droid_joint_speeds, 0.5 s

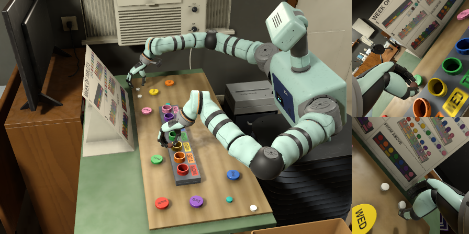R joints 77 75 -52 76 98 -69 34, 678 -391 41, -2 0 -100, 100 9 -2, 37, tips 13 15 104, 18 64 105, 4 64 105. L joints 90 57 -56 106 91 -97 86, 600 120 86, -1 0 -100, -98 17 1, 14, tips 13 -27 104, 18 -52 105, 4 -54 105. Torso joints 137. Base. Camera 734 1069 871, -13 -81 -57, -99 17 -1

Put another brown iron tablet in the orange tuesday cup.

[0.00, 0.00, 0.00, 0.00, 0.00, 0.00, 0.00, 0.55, 0.000, 0.000, 0.000, 0.000, 0.000, 0.000, 0.000, 0.000, 0.000, -0.14, 0.21, 0.04, 0.26, -0.02, 0.07, 0.03, 1.00, 0.001, 0.001, 0.000, 0.001, 0.000, 0.000, 0.000, 0.004, -0.002, 0.000, 0.000, 0.000, 0.000]
